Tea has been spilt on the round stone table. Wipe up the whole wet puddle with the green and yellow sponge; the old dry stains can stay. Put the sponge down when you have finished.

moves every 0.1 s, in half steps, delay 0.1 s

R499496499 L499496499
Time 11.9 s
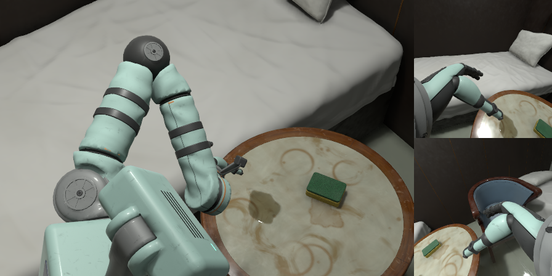C553 R558786369512554583599501485081t513490603i518589604m503590605e509809282 L503784451552570549568500427080t513510603i518411604m503411605e465716463

L499498504500502500500
L499500513500504500500
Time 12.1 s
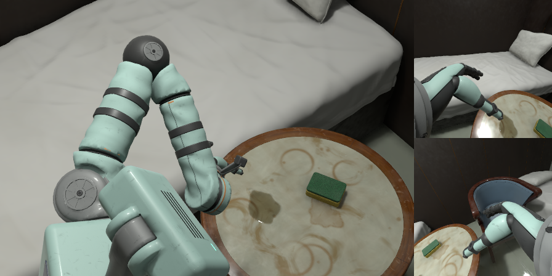C553 R558786369512555583599501485081t513490603i518589604m503590605e509809282 L503784451552570549568500426080t513510603i518411604m503411605e465716463

L498506533501510499500
L498514555500518497500
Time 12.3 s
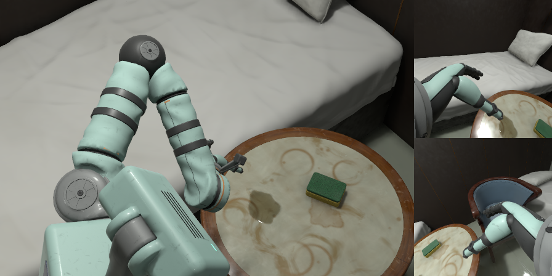C553 R558786369512555583599501485081t513490603i518589604m503590605e509809282 L503785453553570547566500425080t513510603i518411604m503411605e463717464

L495518575500526497500
L494522585500532497500
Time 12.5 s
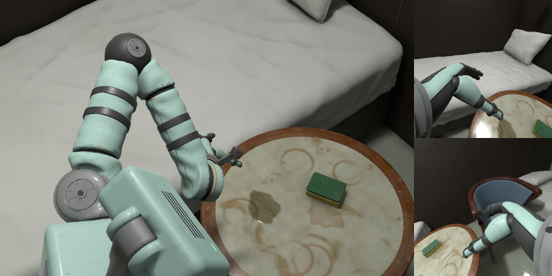C553 R558786369512555583599501485081t513490603i518589604m503590605e509809282 L503787460558570543560499420080t513510603i518411604m503411605e455717465

L492524583500536497500
L491526576501536496500e391520498
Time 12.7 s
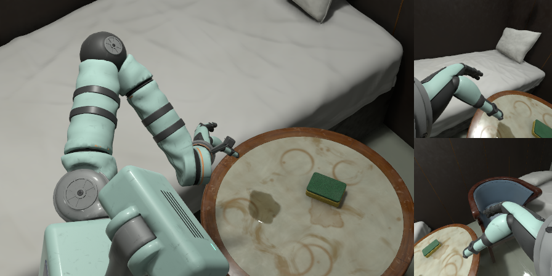C553 R558786369512555583599501485081t513490603i518589604m503590605e509809282 L503790470563569535550499413080t513510603i518411604m503410605e443718467

R500498497 L490526566503536497500e400534492
L493528558500538497500e412534488
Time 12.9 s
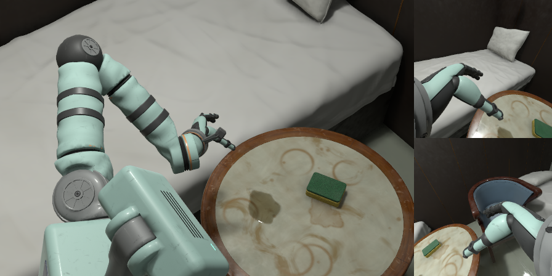C553 R558786369512555583599501485081t513490603i518589604m503590605e509810282 L503793478568568527538499407080t513510603i518411604m503410605e431719467

L493528549500538497500e436522487
L494530542501536496500e466512491
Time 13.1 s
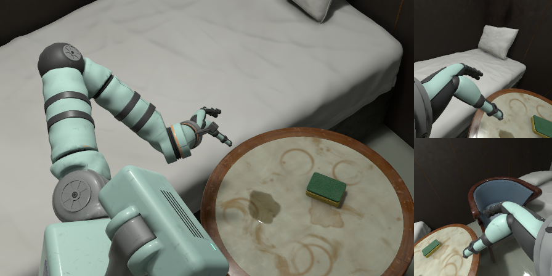C553 R558786369512555583599501485081t513490603i518589604m503590605e509809282 L503797484572567517524498403080t513510603i518411604m503410605e421723466

L501532535501536496500e489508497
R500498497 L508534528500536497500e506508503
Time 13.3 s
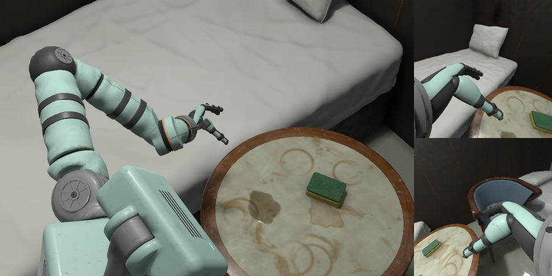C553 R558786369512555583599501485081t513490603i518589604m503590605e509809282 L502801488575566508511499401080t513510603i518411604m503410605e417725465

L518540521500536497500
L527544516500536497500
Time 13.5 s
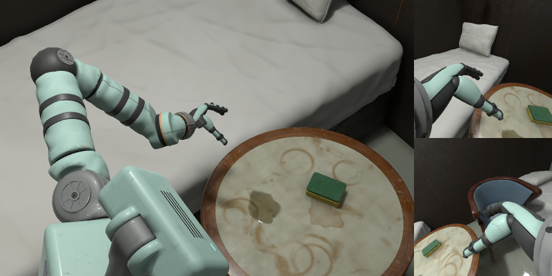C553 R558786369512555583599501485081t513490603i518589604m503590605e509810282 L504805491576565497497499400080t513510603i518411604m503410605e417726465

L534544509501532499500
L542544503501526499500
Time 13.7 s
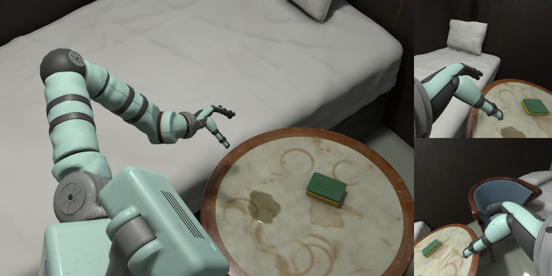C553 R558786369512555583599501485081t513490603i518589604m503590605e509810282 L508811492575565487484499401080t513510603i518411604m503410605e421728466

Re501498501 L550544496500524500500e518576510
Re500498500 L565548489500522500500e532580510
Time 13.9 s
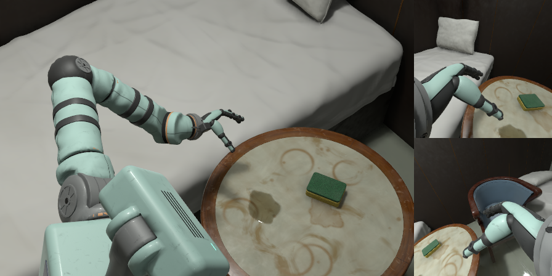C553 R558786369512555583599501485081t513490603i518589604m503590605e509810282 L513816492574564480474500403080t513510603i518411604m503410605e423735468

L578552485501520499500e551580509
L586550482501518499500e565574506
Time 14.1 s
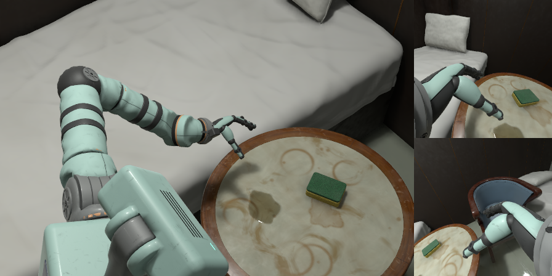C553 R558786369512555583599501485081t513490603i518589604m503590605e509810282 L520822491572564474467500406080t513510603i518411604m503410605e426743469

L589548482500514500500e575566502
L589546482500510500500e585558498
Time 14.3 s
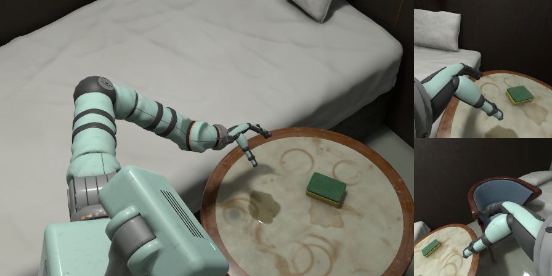C553 R558786369512555583599501485081t513490603i518589604m503590605e509810282 L530828489571564469460500408080t513510603i518411604m503410605e433752469

L589542482500506500500e591552492
L591540484500504500500e592550485
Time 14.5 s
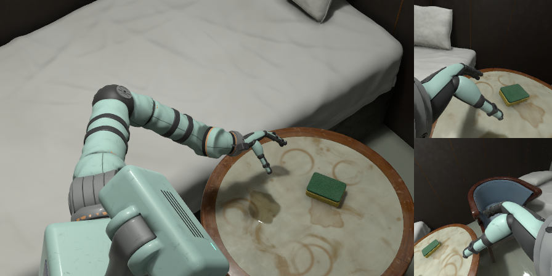C553 R558786369512555583599501485081t513490603i518589604m503590605e509809282 L540834487570564467457500410080t513510603i518411604m503410605e442758469

L588538484501504499500e591550478
L574532486e579542475
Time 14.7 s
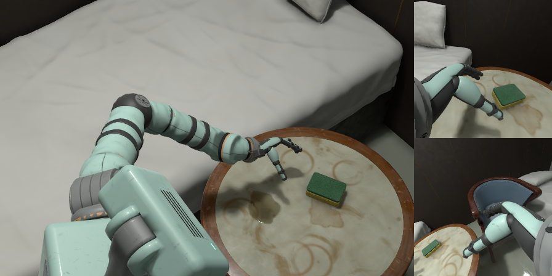C553 R558786369512555583599501485081t513490603i518589604m503590605e509809282 L550839485569563465455500411080t513510603i518411604m503410605e452764467

L558524490
L538514493
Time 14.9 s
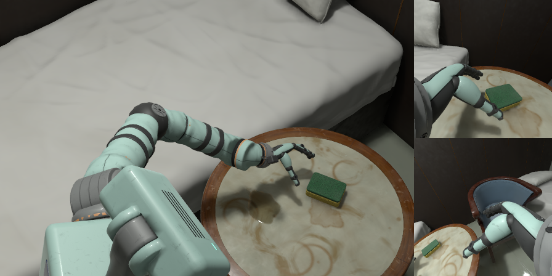C553 R558786369512555583599501485081t513490603i518589604m503590605e509810282 L558843483569563465455500411080t513510603i518411604m503410605e460769465

L518506496
L506498497
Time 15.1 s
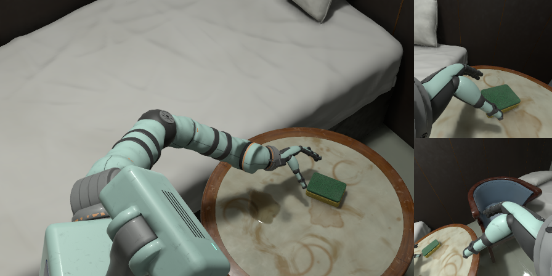C553 R558786369512555583599501485081t513490603i518589604m503590605e509810282 L562844483569563465455500411080t513510603i518411604m503410605e465772462

L500496497500500500500
hold
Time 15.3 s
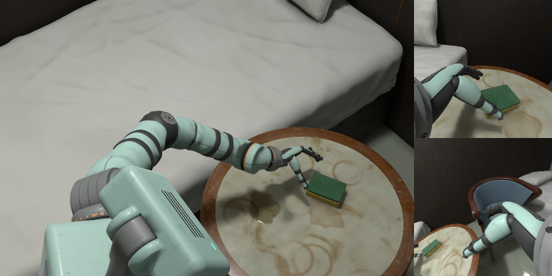C553 R558786369512555583599501485081t513490603i518589604m503590605e509810282 L562845483569563465455500411080t513510603i518411604m503410605e466772462

hold
hold
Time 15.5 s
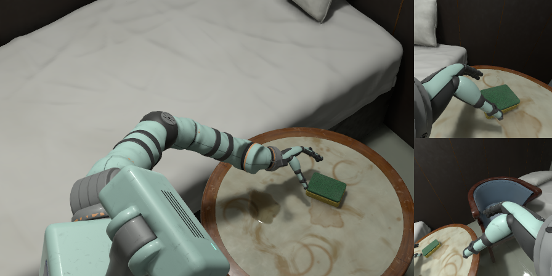C553 R558786369512555583599501485081t513490603i518589604m503590605e509810282 L562845483569563465455500411080t513510603i518411604m503410605e466772462

hold
L497494497
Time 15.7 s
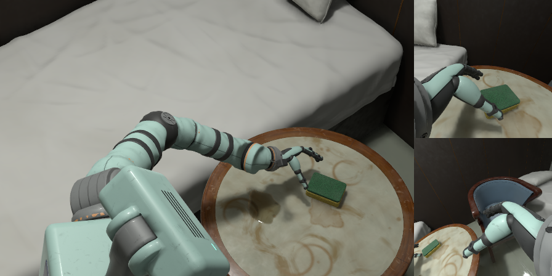C553 R558786369512555583599501485081t513490603i518589604m503590605e509810282 L562845483569563465455500411080t513510603i518411604m503410605e466772462

L497490497
hold
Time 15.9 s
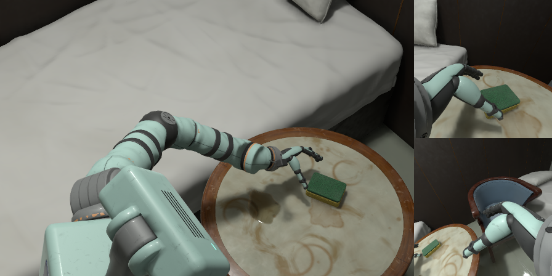C553 R558786369512555583599501485081t513490603i518589604m503590605e509810282 L562845483569563465455500411080t513510603i518411604m503410605e466772462

hold
hold
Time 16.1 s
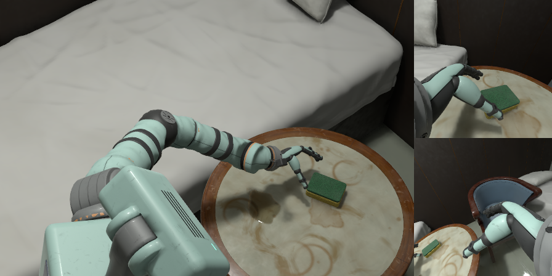C553 R558786369512555583599501485081t513490603i518589604m503590605e509810282 L562844483569563465455500411080t513510603i518411604m503410605e465772462

L510506493t500495501i500505501m500505500
L521520487t500492502m500503500
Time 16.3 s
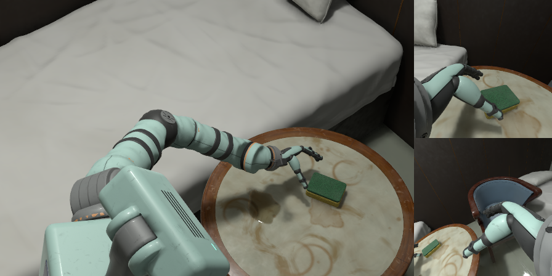C553 R558786369512555583599501485081t513490603i518589604m503590605e509810282 L562844483569563465455500411080t513510603i518411604m503411605e465772462

L533532482t500499500i500503501
L537540480t500499500m500502500
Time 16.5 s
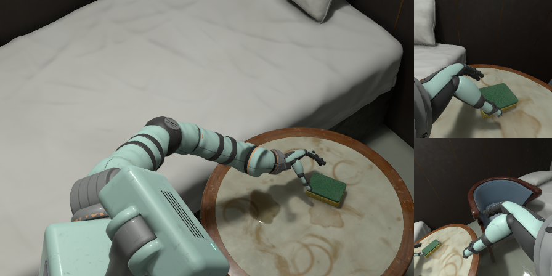C553 R558786369512555583599501485081t513490603i518589604m503590605e509810282 L565848481569563465455500411078t513505605i518416605m503414605e468775460

L531540483t500501500e553542448
L521530487e557516461
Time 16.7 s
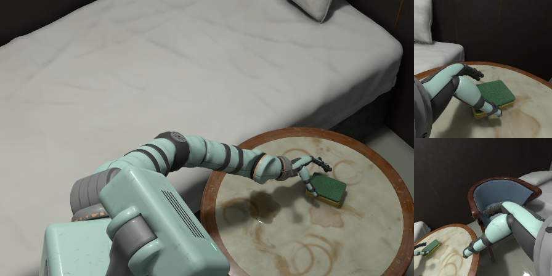C553 R558786369512555583599501485081t513490603i518589604m503590605e509810282 L569853479569563465455500411079t513506604i518415606m503414605e472782454

L513510490
hold
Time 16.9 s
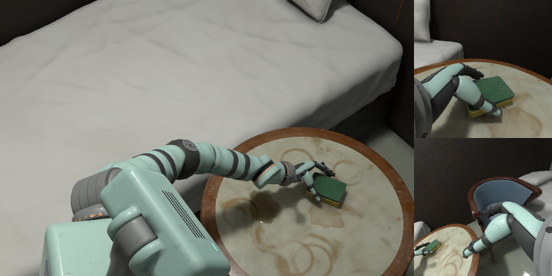C553 R558786369512555583599501485081t513490603i518589604m503590605e509810282 L572856478569563465454500411078t513506605i518415606m503415605e478783450

hold
hold
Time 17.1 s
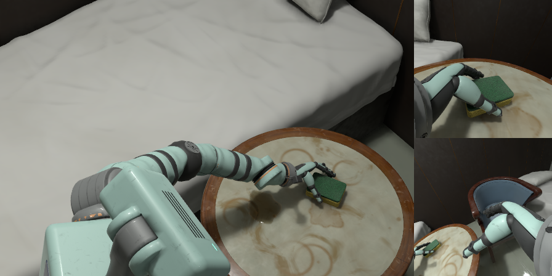C553 R558786369512555583599501485081t513490603i518589604m503590605e509810282 L572856478569563465455500411078t513506605i518415606m503415605e479784449

hold
hold
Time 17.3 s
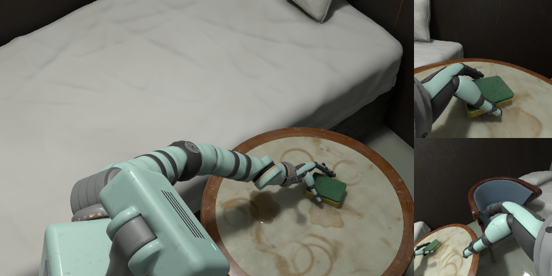C553 R558786369512555583599501485081t513490603i518589604m503590605e509810282 L572856478569563465455500411078t513506605i518415606m503415605e479784449

hold
L497494494
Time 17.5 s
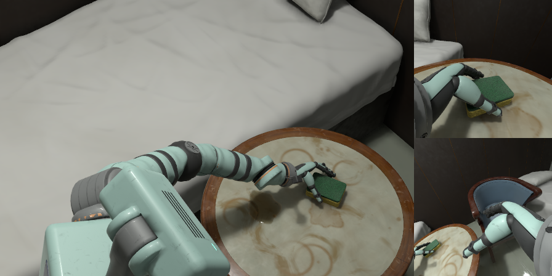C553 R558786369512555583599501485081t513490603i518589604m503590605e509810282 L572856478569563465455500411078t513506605i518415606m503415605e479784449

hold
hold
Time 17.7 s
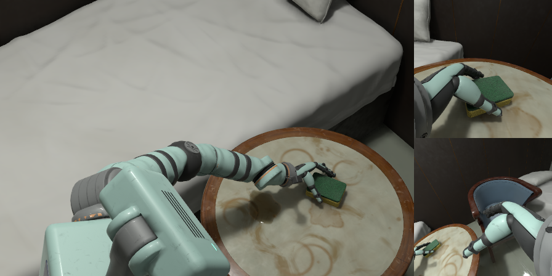C553 R558786369512555583599501485081t513490603i518589604m503590605e509810282 L572856478569563465455500411078t513506605i518415606m503415605e479784449

hold
L499494496t500495500i500503500m500506500
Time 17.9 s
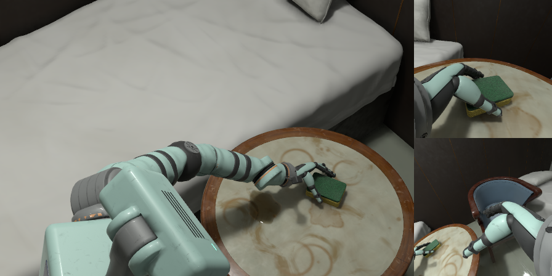C553 R558786369512555583599501485081t513490603i518589604m503590605e509810282 L572856478569563465455500411078t513506605i518415606m503415605e479784449

Lt500490500i500509500m500511500
L500496494t500489500i500510500m500512500
